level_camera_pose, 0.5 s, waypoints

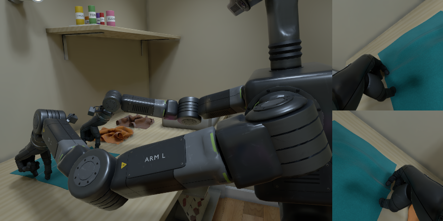R -317 376 933, -2 100 -7, -92 0 39, 22, tips 15 20 125, 15 70 125, 6 43 74, -10 40 66, -21 39 60. L -409 376 710, 3 100 7, 92 0 -39, 22, tips 15 -22 124, 15 -72 125, 6 -44 74, -10 -40 66, -21 -40 60. Base. Camera 1191, 0 24 97, 100 2 0
R421594483498600493408500539022t500500500i500500500m500500500r500500500l500500500 L398594427503600507592500461022t500500500i500500500m500500500r500500500l500500500 B500500500

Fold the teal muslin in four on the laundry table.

R421595484498600493408501539010t500508499i500491500m500500499 L398596427503600506592499462010t500492500i500508500 B500501500
